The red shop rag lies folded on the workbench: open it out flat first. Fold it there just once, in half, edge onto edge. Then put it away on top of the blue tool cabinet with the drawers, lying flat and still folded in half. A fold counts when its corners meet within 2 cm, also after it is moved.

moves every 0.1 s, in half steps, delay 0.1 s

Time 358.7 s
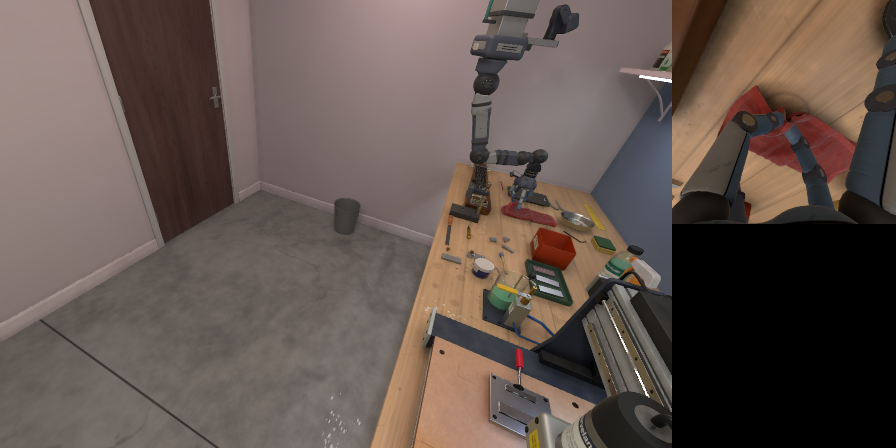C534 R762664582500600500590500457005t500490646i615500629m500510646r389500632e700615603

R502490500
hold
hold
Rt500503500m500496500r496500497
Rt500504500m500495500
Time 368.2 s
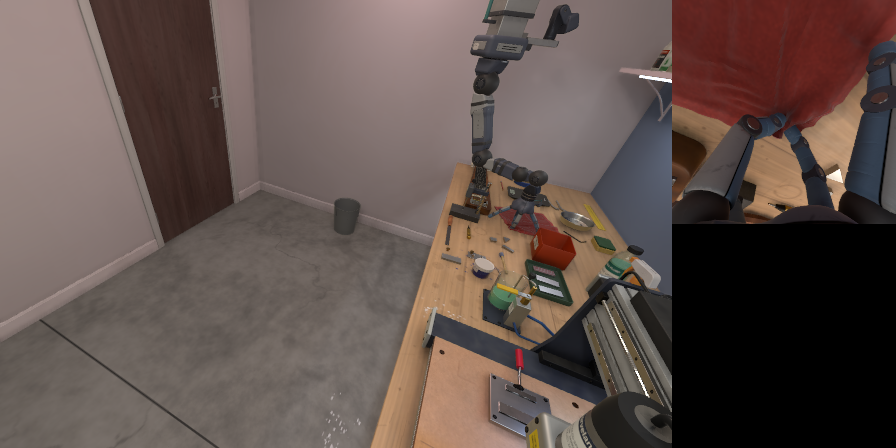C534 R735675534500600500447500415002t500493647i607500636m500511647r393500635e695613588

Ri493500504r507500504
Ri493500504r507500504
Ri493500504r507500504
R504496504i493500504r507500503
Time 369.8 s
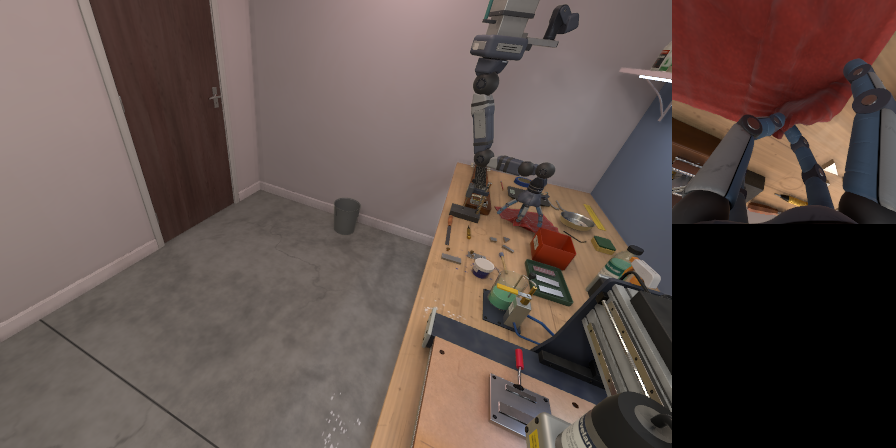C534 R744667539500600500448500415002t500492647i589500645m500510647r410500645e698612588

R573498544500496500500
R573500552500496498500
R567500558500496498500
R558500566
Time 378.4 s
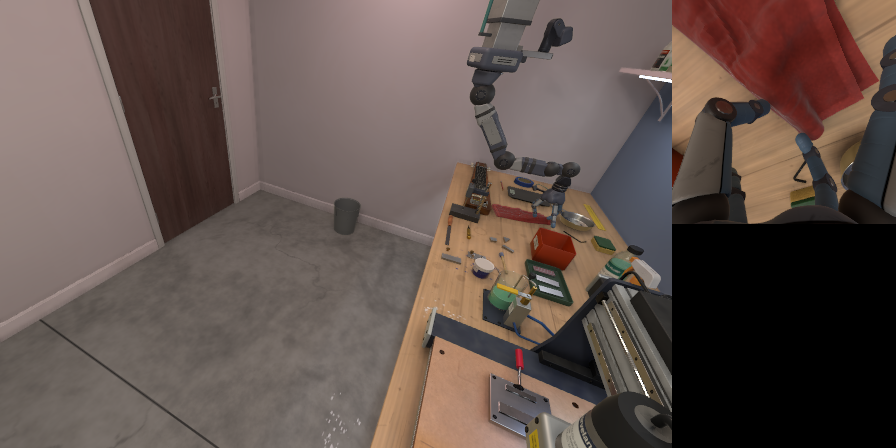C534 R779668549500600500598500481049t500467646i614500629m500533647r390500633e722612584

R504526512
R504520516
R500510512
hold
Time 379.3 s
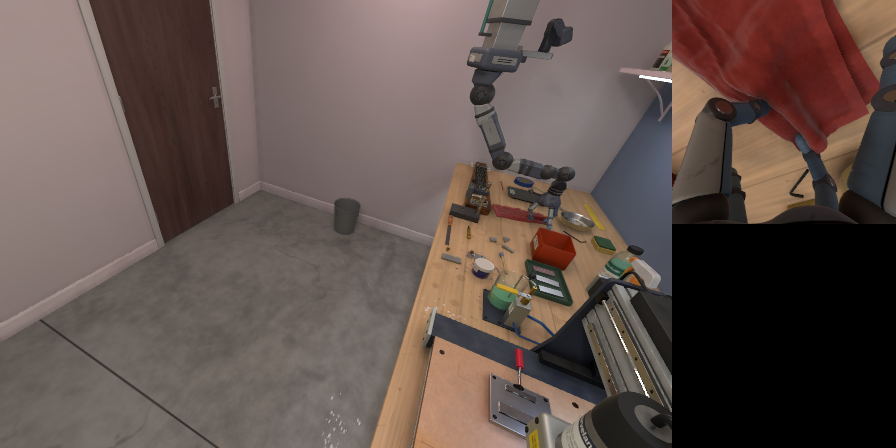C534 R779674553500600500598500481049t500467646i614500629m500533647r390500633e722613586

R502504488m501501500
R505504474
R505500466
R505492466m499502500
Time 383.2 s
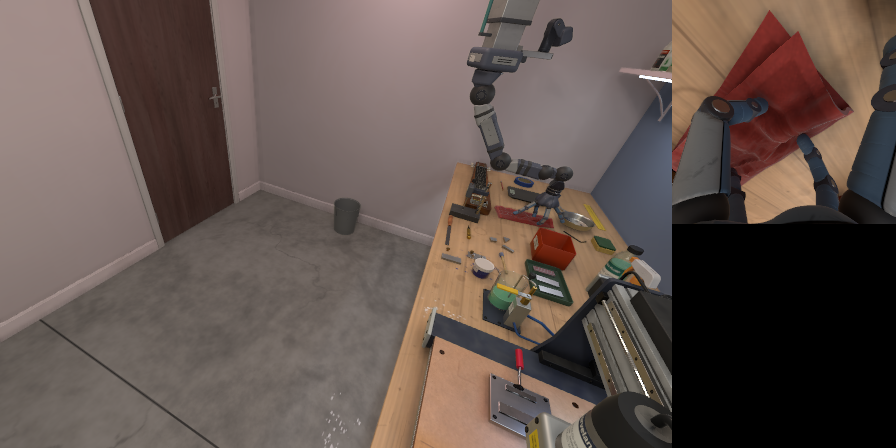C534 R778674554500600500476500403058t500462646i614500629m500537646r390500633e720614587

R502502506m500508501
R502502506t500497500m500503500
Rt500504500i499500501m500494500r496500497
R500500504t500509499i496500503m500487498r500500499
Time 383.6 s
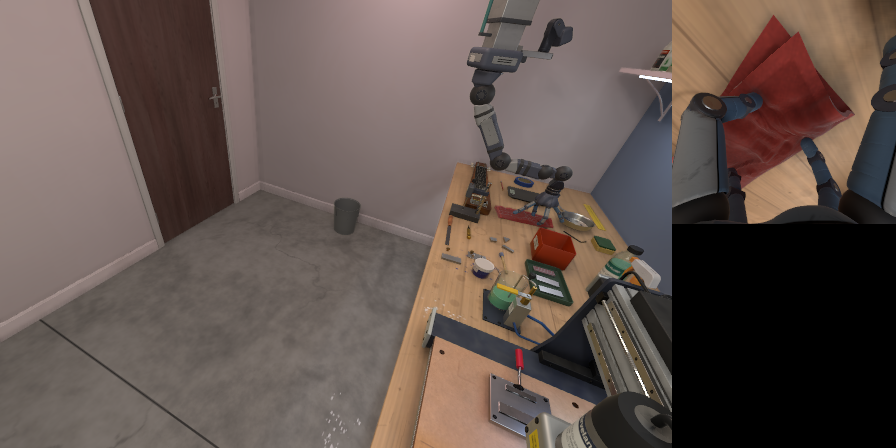C534 R778674555500600500475500403071t500456646i614500629m500543646r390500633e720615587

Ri494500505m500487498r504500503
Rt500507499i494500505m500490498r506500505
Ri494500505m500496500r506500505
Ri493500505m500499501r507500505
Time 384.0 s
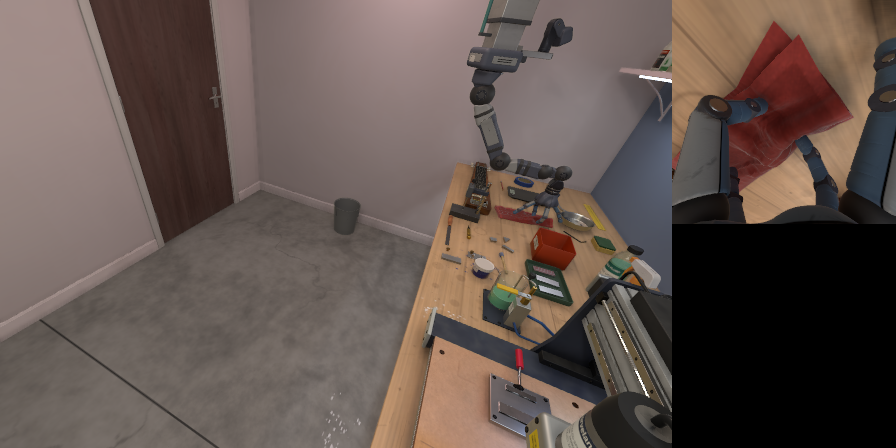C534 R778674555500600500476500403050t500465645i609500633m500531644r392500635e720615588

Rt500501501i494500504m500501501r501500501
R500498498t500500501i496500503m500502501r498500499
R500486498i501500500r496500497
R500470500i503500498r495500496
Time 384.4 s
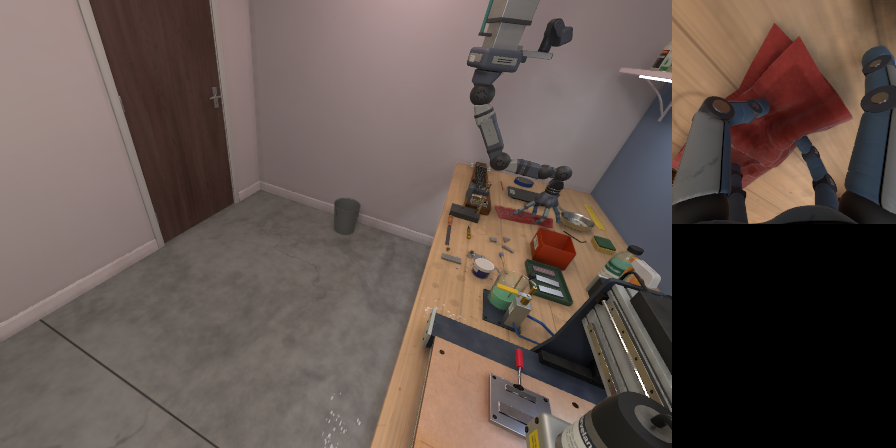C534 R778674555500600500476500403048t500466646i603500638m500530645r395500637e720615588

R500460500i505500497
R500460500t500496501i510500492m500506501r491500492
R500476500t500493501i509500493m500509501
Rr493500494
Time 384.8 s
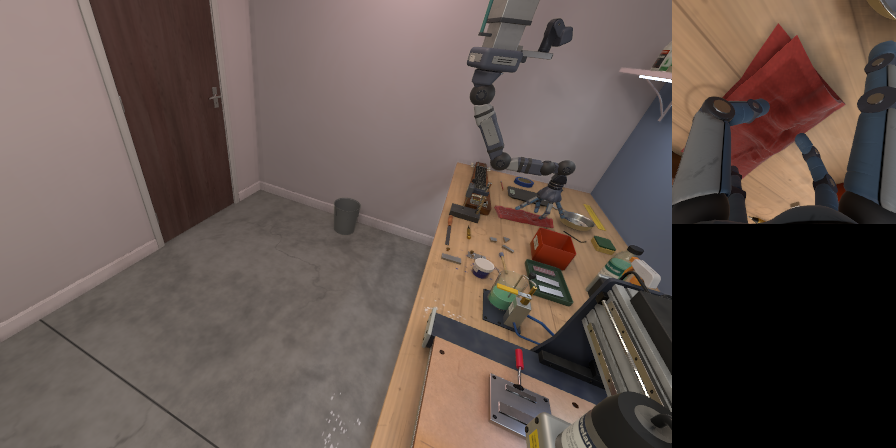C534 R778666555500600500476500403051t500465646i610500634m500533646r392500635e720614587

Rr495500495
R500500500t500501500m500499500
R508500504500514500500t500505500m500495500
R516502508500534500500t500509500m500491500
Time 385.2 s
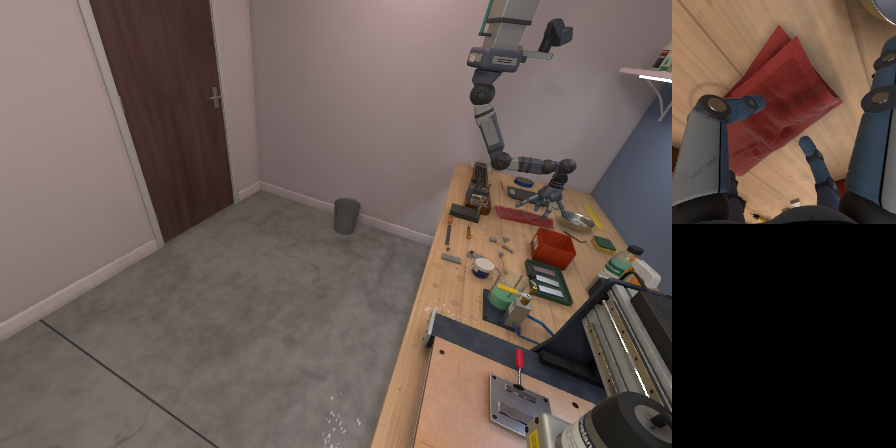C534 R778665555500600500476500403064t500460647i614500629m500540647r387500630e721614587

R522504511500546500500t500510500m500489500
R524504511500548500500t500511500m500489500
R524502511500548500500t500511500m500488500
R522502511500548500500t500506500m500495500
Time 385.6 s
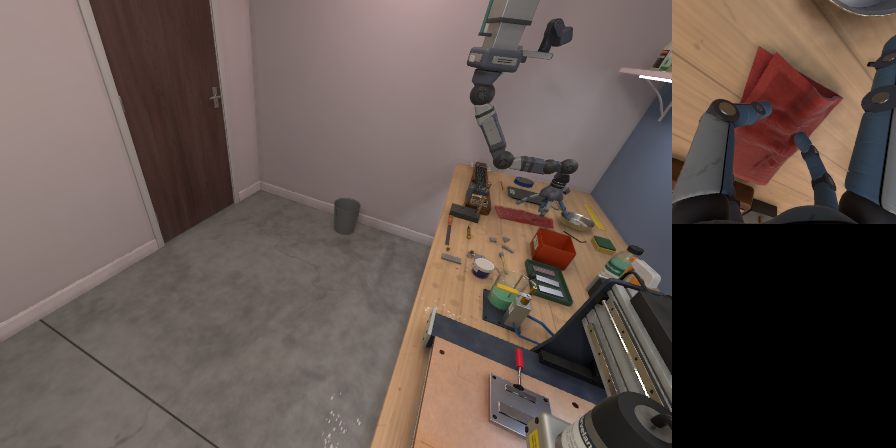C534 R783666557499600500447500415041t500472647i615500629m500529647r386500629e724612588

R524502511500548498500t500505498i499500501m500493498r500500501
R524502511500548498500t500502500i500500499m500498500
R522504513500548500500t500501500m500499500
R524504511500546500500t500503499i499500500m500496498r502500502
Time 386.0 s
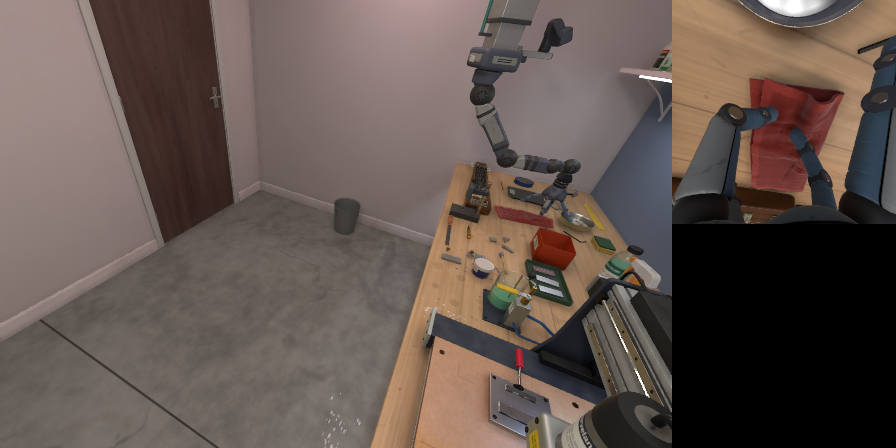C534 R788667560500600500420500440026t500479646i614500630m500521646r385500629e727610588

R516502506500532500500t500501500i502500498m500499500r500500499
R506500502t500501500m500498500r500500499
Rt500503499i503500498m500495499r501500501
Rt500501501i504500496m500500501r498500498
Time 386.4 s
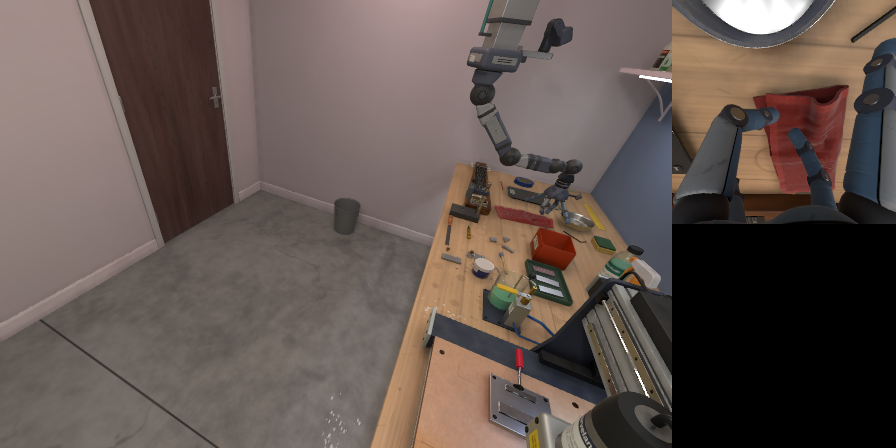C534 R791667561499600500408499461023t500481646i610500633m500519646r388500631e730608588

Rt500501500m500499500
R500512500t500498501m500502501r496500497
R500528500t500499500
R498534500
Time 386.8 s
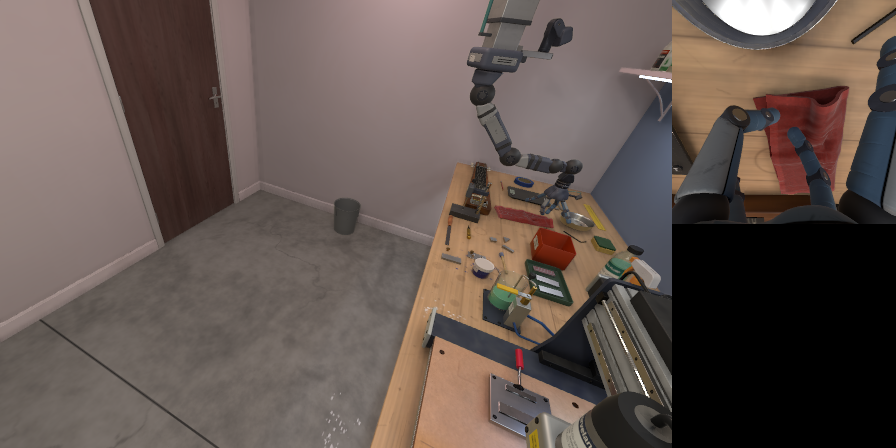C534 R791668561500600500408500461020t500482646i614500630m500518646r388500632e730608588

R500532500r499500499
R500520500
hold
hold
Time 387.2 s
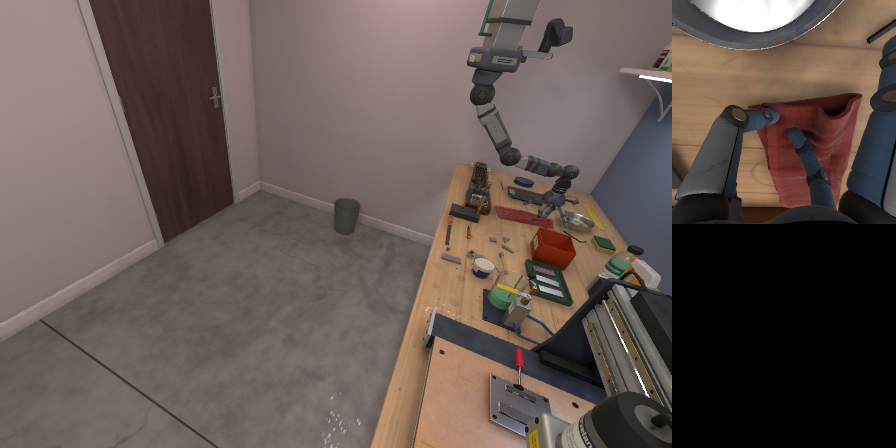C534 R791674561500600500408500461021t500482646i614500629m500519646r385500629e730608588

R498504500500502500500t500501501m501498501
Rt500504501m500496501
Rm500495500
R498504502t500505500m500494500
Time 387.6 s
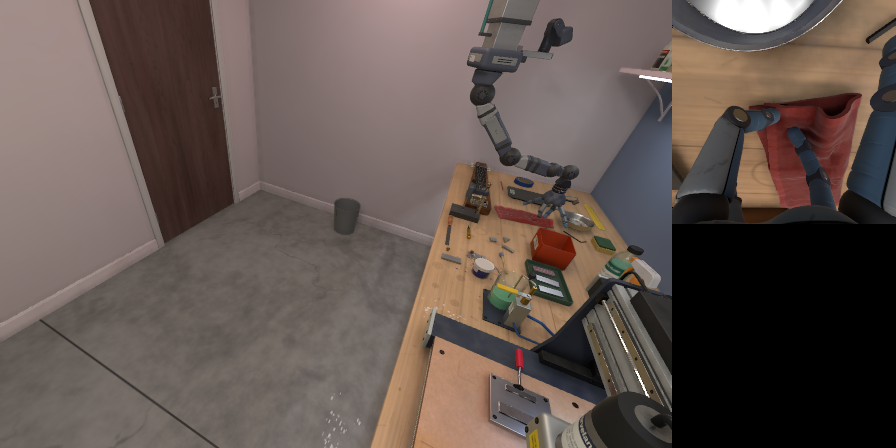C534 R791674561500600500408500461018t500483647i614500629m500517647r385500629e730608588

Rt500505500m500494500
Rt500505500m500495500
Rt500505500m500494500
Rt500505500m500494500
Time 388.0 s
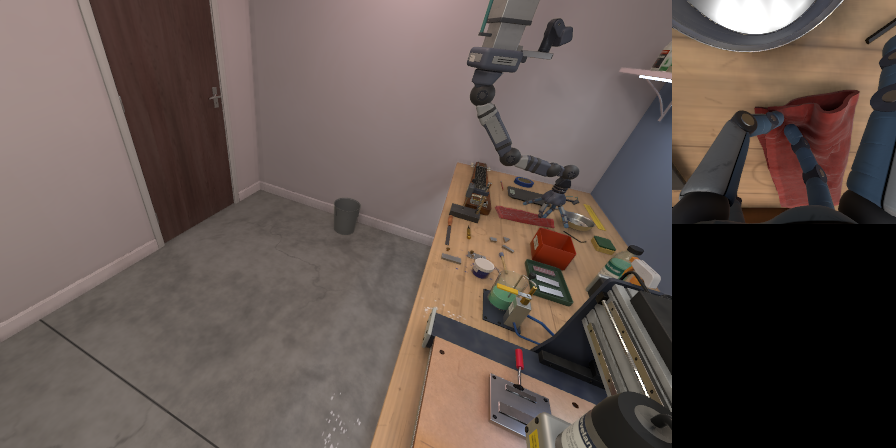C534 R791674561500600500408500461006t500489647i614500629m500511647r385500629e730608588

Rt500506500m500494500
Rt500506499m501493499
Rt500503499m501495498
Rt500506496i498500502m501489494r502500502
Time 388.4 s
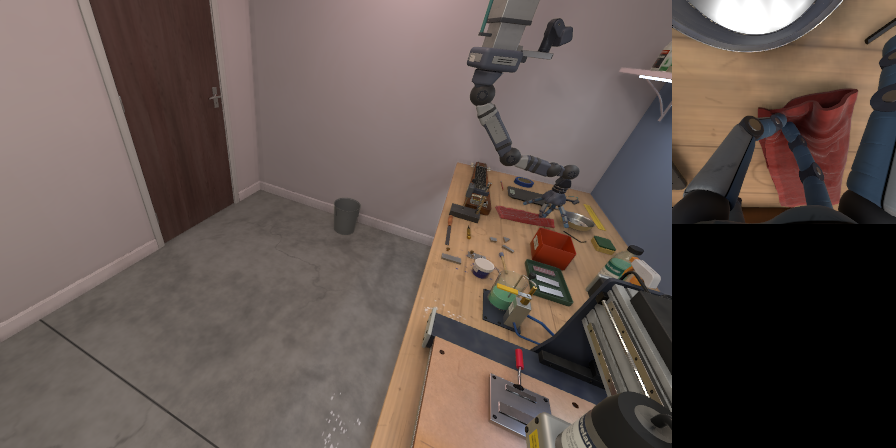C534 R791674561500600500408500461000t500494648i614500629m499507648r385500629e730608588

Rt500509495i496500504m501485492r506500505
Rt500510495i494500505m500486492
Rt500509495i494500505r506500505
Ri494500505r506500505
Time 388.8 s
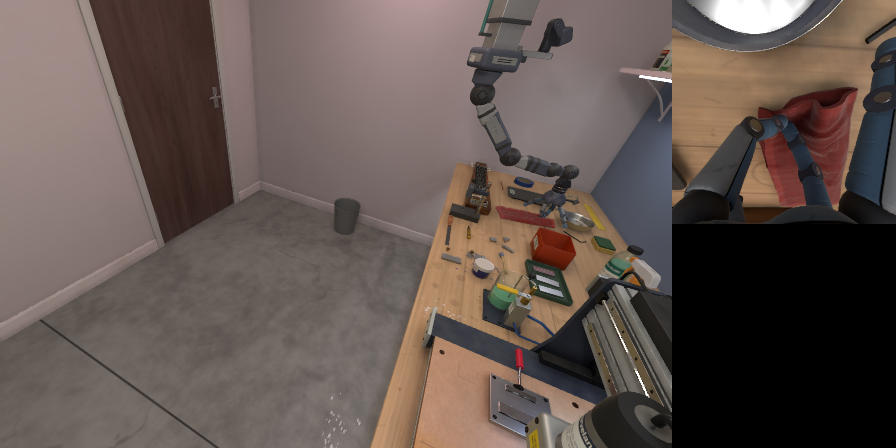C534 R791674561500600500408500461000t500495647i610500633m500506648r391500634e730608588

Ri493500505r506500505
Ri493500505r507500505
Ri493500504r504500503
Ri493500504
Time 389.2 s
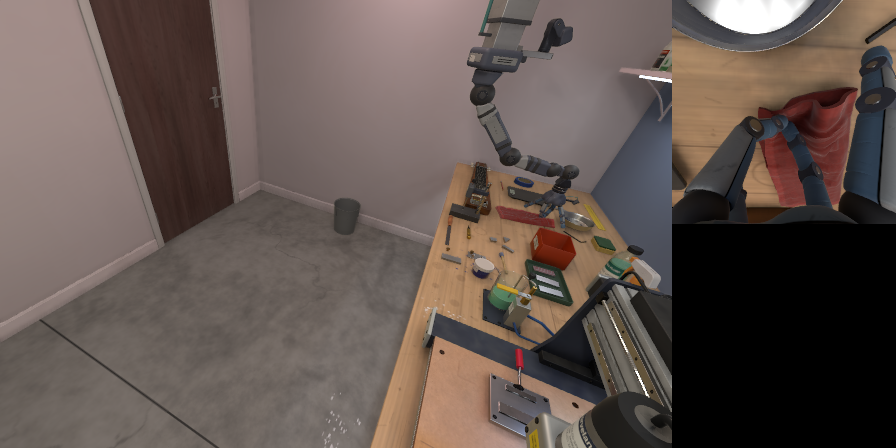C534 R791674561500600500408500461000t500495647i602500639m500506648r398500639e730608588

Ri494500504r501500501
Ri493500504
Ri496500502
Ri499500500
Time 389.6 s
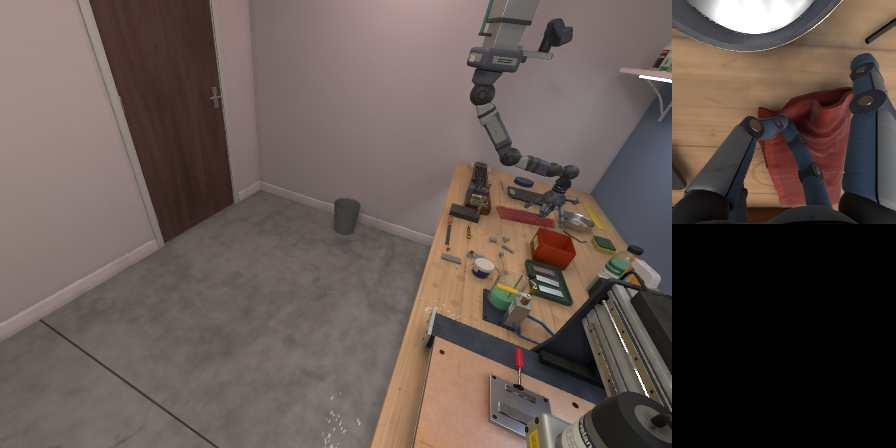C534 R791674561500600500408500461000t500495647i594500644m500506648r399500640e730608588

R496500504i499500500
R490486508i498500501
R484470514i497500501
R484464514i497500501
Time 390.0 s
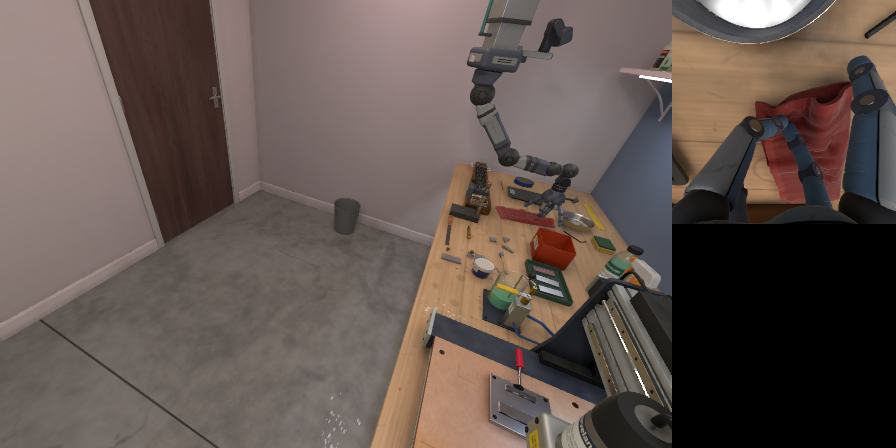C534 R790672562500600500408500461000t500495647i592500644m500506648r399500640e729609589

R488468512
R492484506
hold
Rt500506497i505500498m500491495r497500498
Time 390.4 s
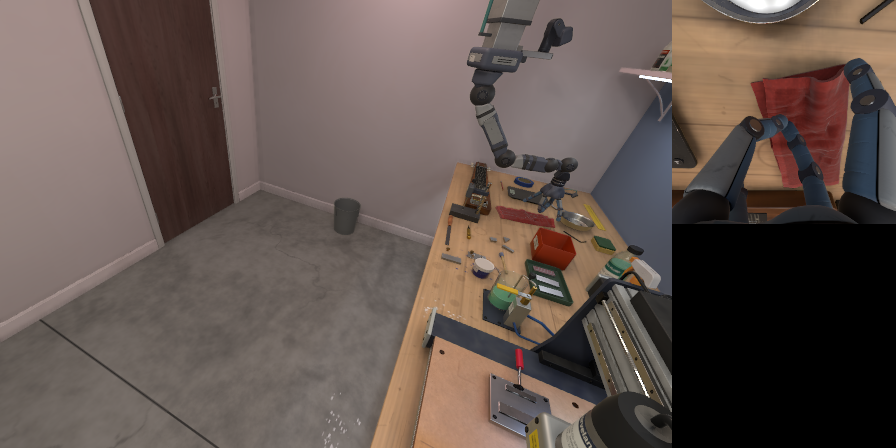C534 R787666564500600500408500461000t500495647i590500645m500506648r399500640e726611590

Ri508500496r495500497
Rt500505497i509500495r495500496
Rt500502498i509500495m500495497r495500496
Ri509500494r494500495
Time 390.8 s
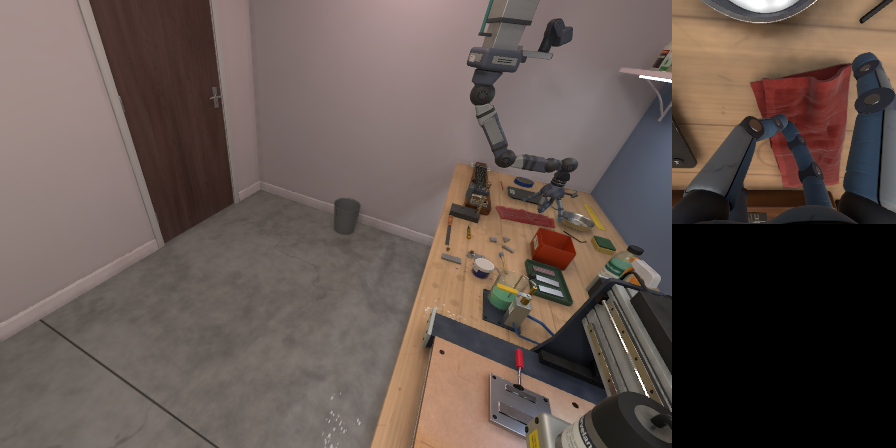C534 R787666564500600500408500461000t500495647i598500641m500506648r397500638e727611590

R500498500t500503498i508500495r493500494
Rt500504498i504500497m500494497r494500495
R504502498t500501498i503500498m500497497
R508506496t500492500i505500496m500507499r494500495
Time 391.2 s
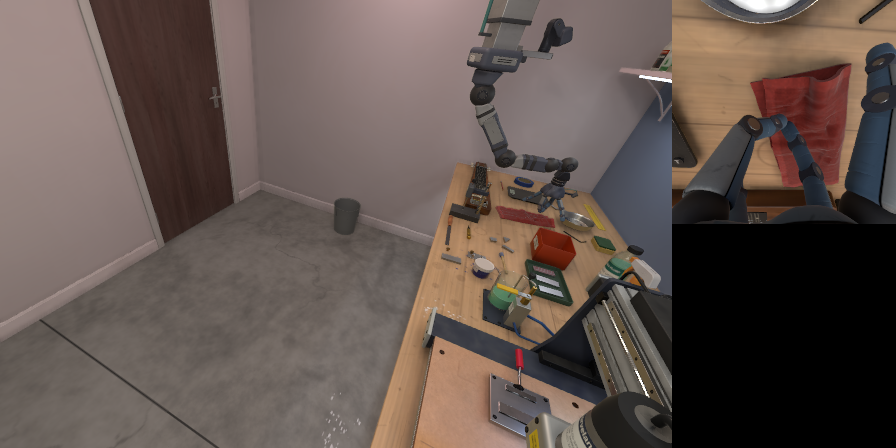C534 R788666564500600500408500461000t500494647i606500636m500506647r395500637e727611590

R510506496t500485500i507500494m500515500
R508508496t500485500i507500495m500516500r495500496
R508508496
R508508496t500496500i502500498r495500496
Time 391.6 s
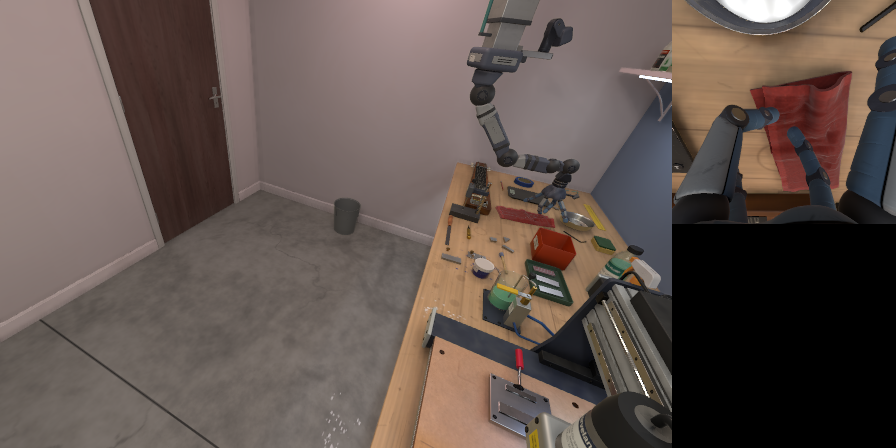C534 R790668563499600500408500461024t500479646i614500630m500519646r393500636e728610590

R508510496
R506512498i501500499
R504516498t500501500i502500498m500499500r496500496
R502518498r496500497
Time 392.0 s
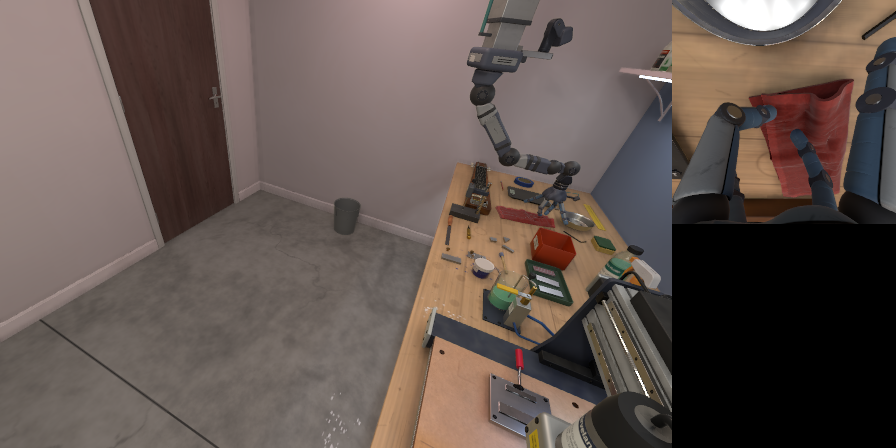C534 R791670563499600500408500461030t500477646i612500632m500523646r389500632e730608589

R500518500i504500497
R500518500
R500514500i503500497
Ri501500499
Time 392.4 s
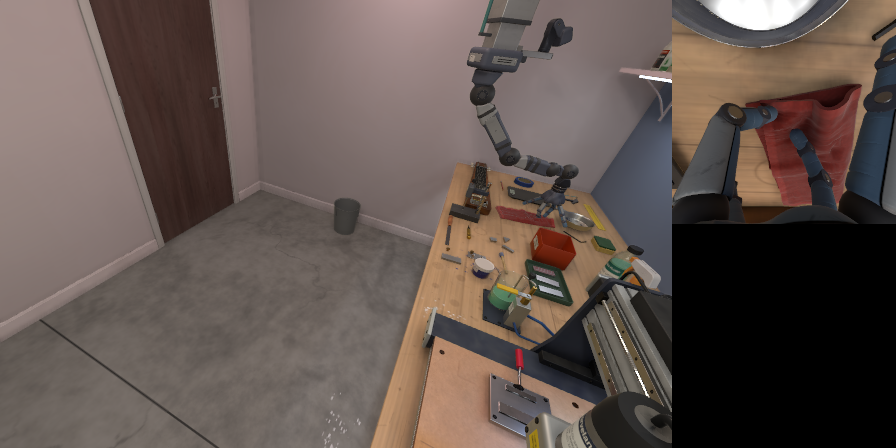C534 R791674563500600500408500461028t500478646i614500629m500522646r386500630e730608589

Rt500499501
Rm501500501
hold
Rt500503500m501497500
Rt500504500m501495500
Rt500504500
Rt500504500m500495500
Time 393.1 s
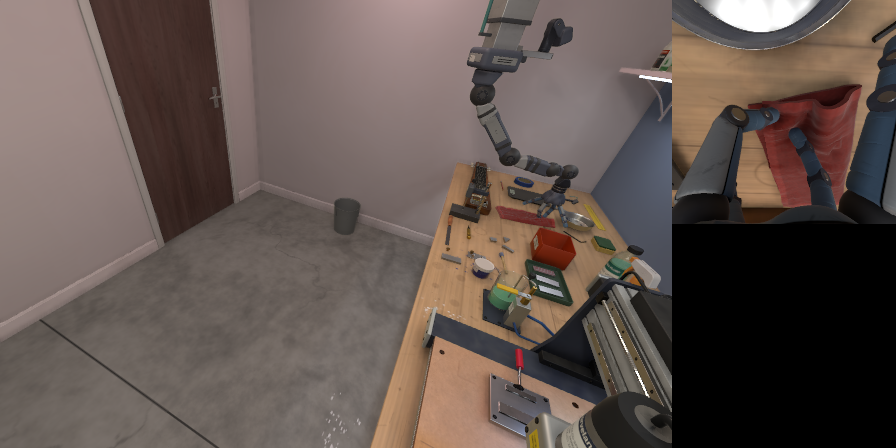C534 R792674563500600500408500461021t500482646i615500629m500519647r385500629e730608589

Rt500504500m500495500
Rt500504500m500495500
Rt500504500m500495500
Rt500504501m500495500
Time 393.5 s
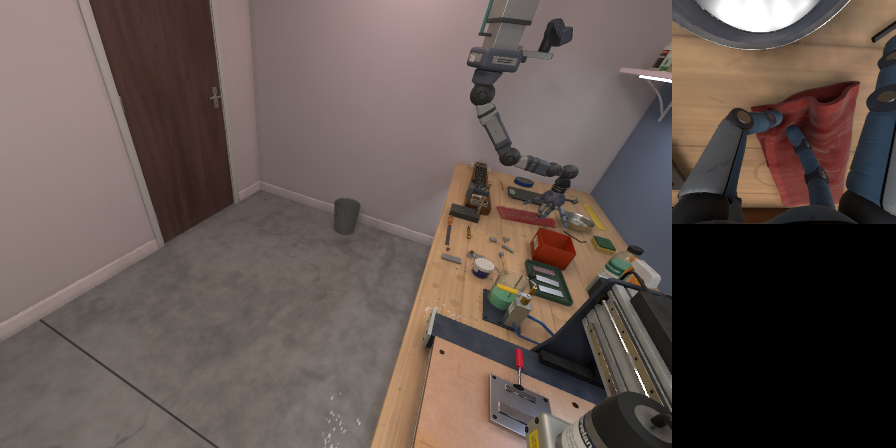C534 R792674562500600500408500461012t500486646i615500629m500514647r385500629e730608589

Rt500504501m500495500
Rt500505500m500494500
Rt500506499m500493499
Rt500504498i499500501m500494497
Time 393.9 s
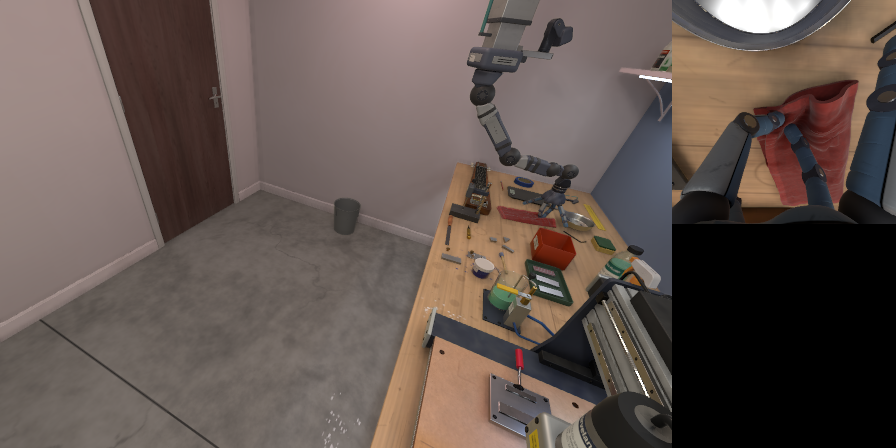C534 R792674562500600500408500461005t500490648i615500629m500511648r385500629e730608589

Rt500508496i496500504m500488494r504500503
Rt500511495i494500505m500485492r506500505
Rt500510495i494500505r506500505
Ri494500505r506500505
Ri494500505r506500505
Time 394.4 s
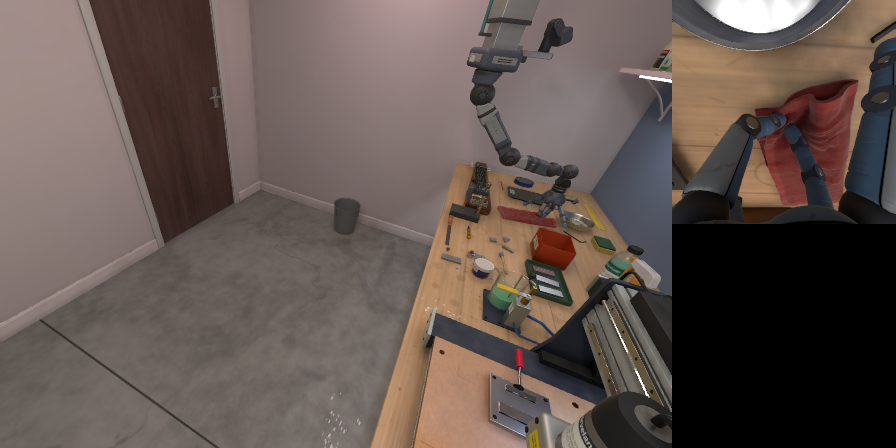C534 R792674562500600500408500461003t500492647i610500633m500511648r390500633e730608589

Ri493500505r507500505
Rr507500504
Rr506500504
Ri496500502r506500504
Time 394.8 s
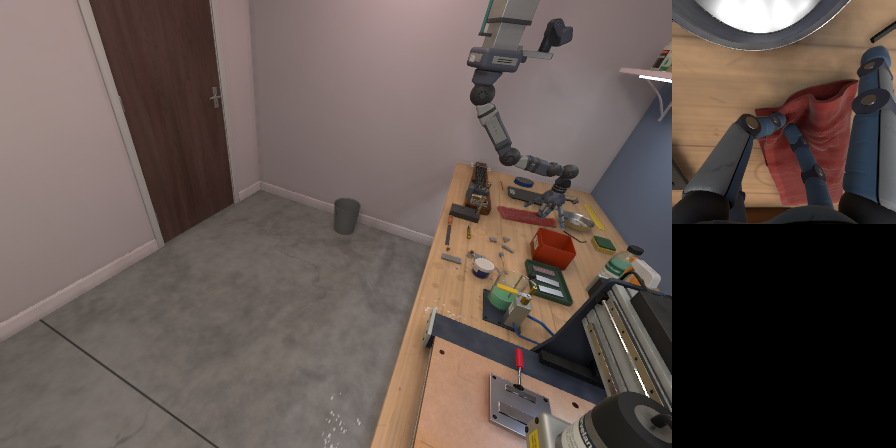C534 R792674562500600500408500461003t500492647i602500639m500511648r399500639e730608589

R492494504i496500503r507500504
R486478508i495500503r503500502
R482466510
R484464510i500500499r501500500
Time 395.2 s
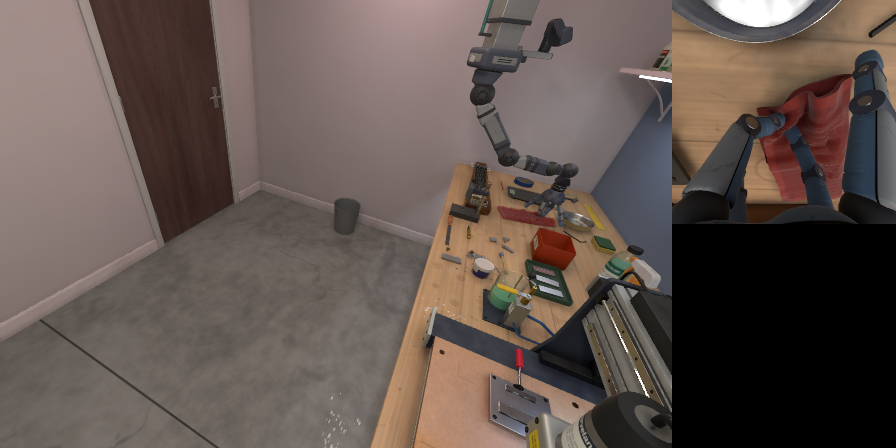C534 R790672563500600500408500461003t500492647i598500642m500511648r405500643e729609589

R488476506i500500499r499500499
R496490502i498500501r500500499
Ri495500503r502500501
R500500500i495500503r504500502
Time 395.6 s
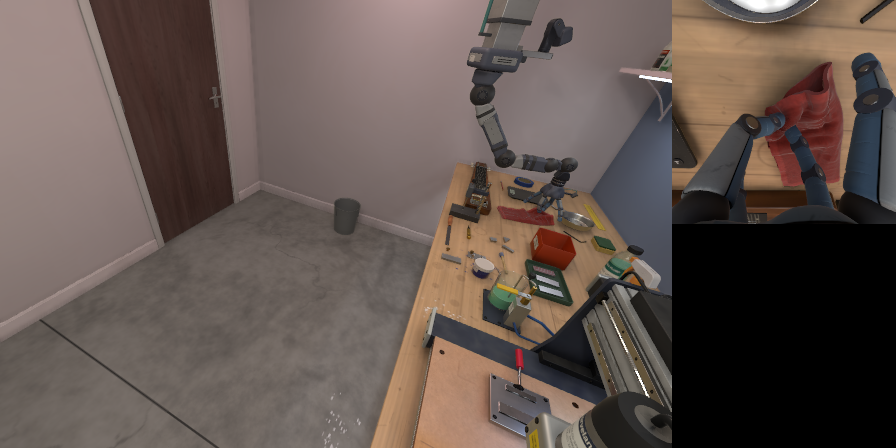C534 R788666564500600500408500461003t500492647i596500642m500511648r405500643e726611590

Ri497500501r504500502
R500500500
hold
R502498500t500508495i504500498m500487493r497500498
R506498500t500503497i513500493m500493496r487500493
